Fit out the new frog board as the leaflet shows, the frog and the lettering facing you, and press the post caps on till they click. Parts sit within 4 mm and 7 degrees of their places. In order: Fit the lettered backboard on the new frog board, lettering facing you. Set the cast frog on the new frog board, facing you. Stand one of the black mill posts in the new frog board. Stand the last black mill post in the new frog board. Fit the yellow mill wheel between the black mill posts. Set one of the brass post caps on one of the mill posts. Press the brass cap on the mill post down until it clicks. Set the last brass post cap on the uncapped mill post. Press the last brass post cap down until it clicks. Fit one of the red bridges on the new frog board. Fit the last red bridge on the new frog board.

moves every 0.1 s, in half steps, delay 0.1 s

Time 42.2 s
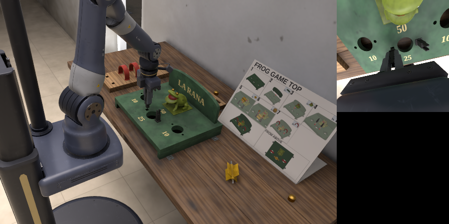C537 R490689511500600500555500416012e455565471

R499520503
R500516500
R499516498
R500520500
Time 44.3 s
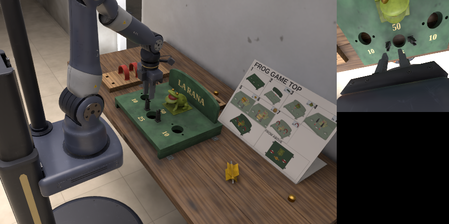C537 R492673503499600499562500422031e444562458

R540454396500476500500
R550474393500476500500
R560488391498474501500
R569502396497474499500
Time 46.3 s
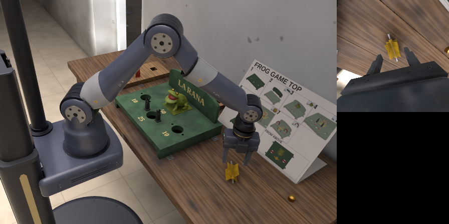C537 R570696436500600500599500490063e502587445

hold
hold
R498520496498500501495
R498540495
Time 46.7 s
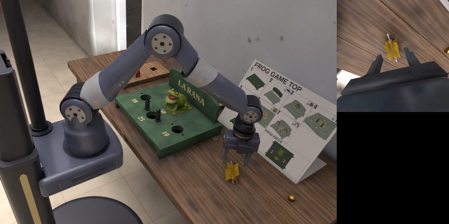C537 R570699436500600500599500490058e502588445

R498552496
R499552498
R499548498
R499540498
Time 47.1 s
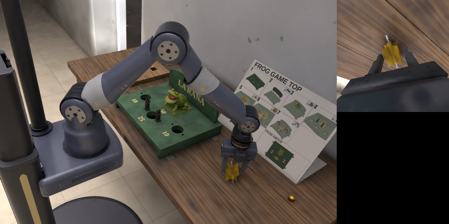C537 R569708435500600500599500490058e507593444

R498524501
hold
hold
R500502500500500500460
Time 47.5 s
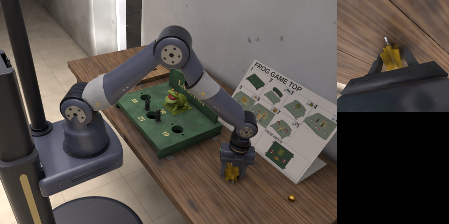C537 R569711435500600500599500490058e508594444

R500502500500500500460
R499502498500500500460
R499500498500500500460
R500500500500500500490
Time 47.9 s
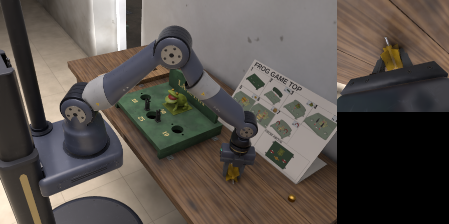C537 R569711435500600500599500490040e508594444

R500500500500500500490
R498502501500500500490
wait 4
R500486500
R495470502500498500500
R473460512500490500500
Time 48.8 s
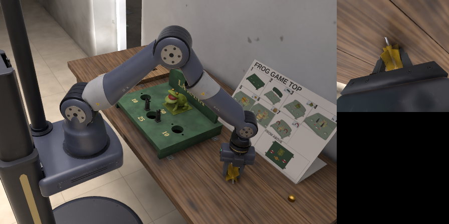C537 R569708435500600500600500490040e507592444

R445454525500482500500
R420450541500480500500
R403450553500478500500
R398454560500478500500
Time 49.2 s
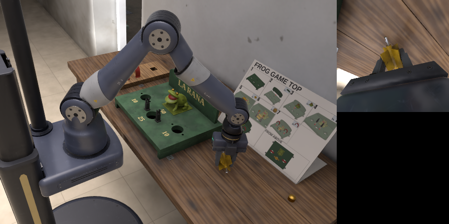C537 R556699442500600499600500503040e493579449

R398456566501478502500
R402460569501480502500
R403462573501480502500
R404462579501480502500
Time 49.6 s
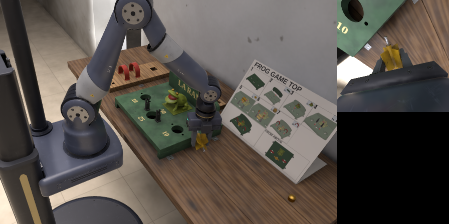C537 R535689457501600499598500518040e473568455

R409466581501480502500
R410470587501480502500
R415474589501480502500
R419478592503478501500
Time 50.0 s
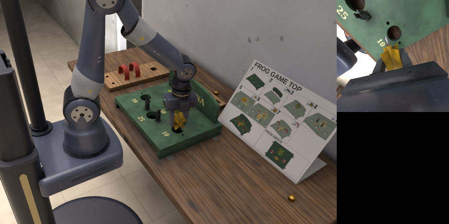C537 R515681475500600499594500533040e455563458

R421484596503478501500
R429500596501478502500
R440518591501476502500
R461534564501482502500
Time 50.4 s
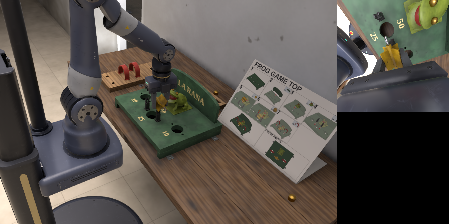C537 R500679496501600499587500549040e450562461

R481540531503490501500
R494530511
R500512504500498500500
hold
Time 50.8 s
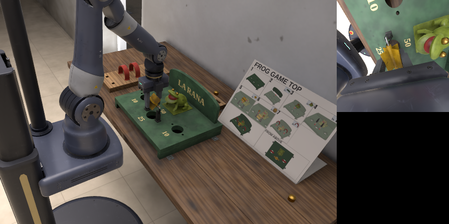C537 R496686502500600500584500555040e453564465

R502500499
R502502499
R500510500502502499500
R500520500
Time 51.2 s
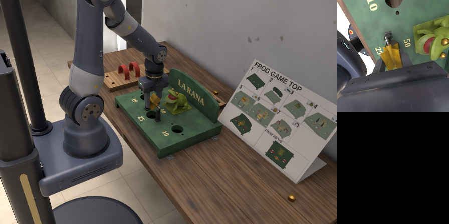C537 R496686502500600500584500555040e454564466

R500520500501502502500
R500518500
R502522499
R499526498
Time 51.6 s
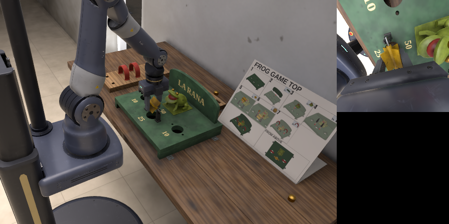C537 R496691502499600500584500554040e457565469

R500518500
hold
hold
R500502500500500500511
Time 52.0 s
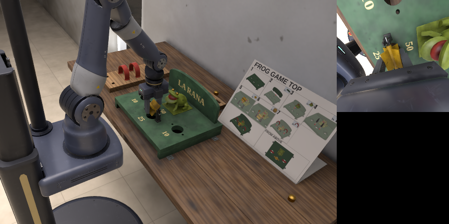C537 R496693502500600500584500554040e459565470

hold
hold
hold
R499498498502500499507
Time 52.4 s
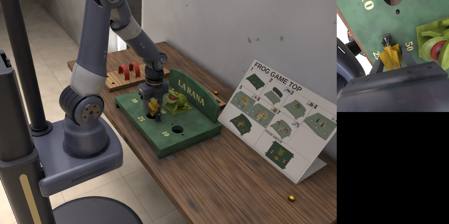C537 R496693502500600500584500554051e459565470

R499478498
R503458497500502500500
R511444480499514498500
R520442458501528497500
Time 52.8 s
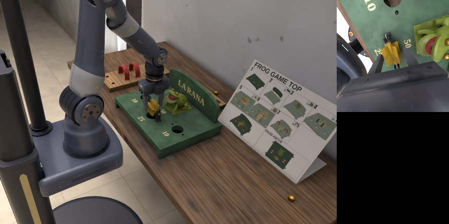C537 R497684500501600500587499550058e452563464

R539452432502538495500
R557464408502542495488
R568478399502542495500
R576488397502542495500
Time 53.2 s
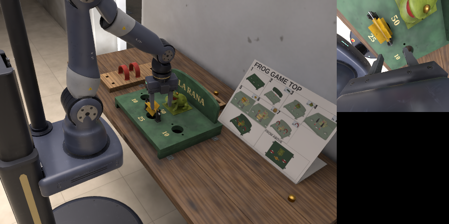C537 R508676482504600502597495523048e446562456

R582498401502540495500
R586504404504538494500
R590506408505538496500
R594508411503538497500
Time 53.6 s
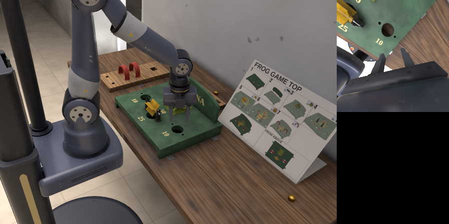C537 R526675462508600504599492493046e455563454

R595512415503536497500
R599516418504536494500
R603518422504536494500
R605520428505536496500
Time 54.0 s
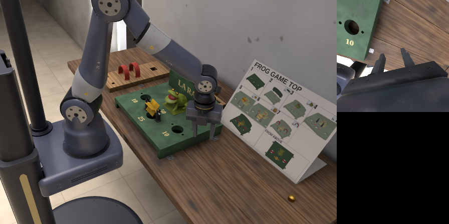C537 R546678444512599505594490466046e472568449

R609522430505536498500
R611522434505536496500
R613524440506538495500
R616526445506538495500
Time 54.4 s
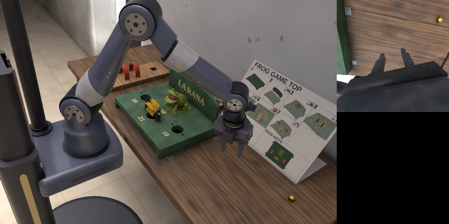C537 R569681429516599506581490442046e490578442

R619530448507538497500
R620530454509538496500
R620532459509538496500
R618534466509538496500
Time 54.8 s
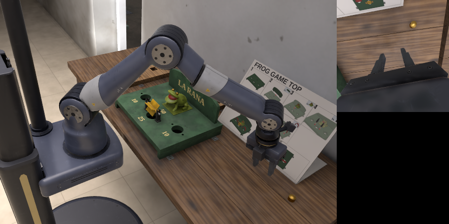C537 R594687418519598507561494421046e508596435

R608538473509538496500
R598538479509536496500
R576538487509532496500
R548540495507526497500
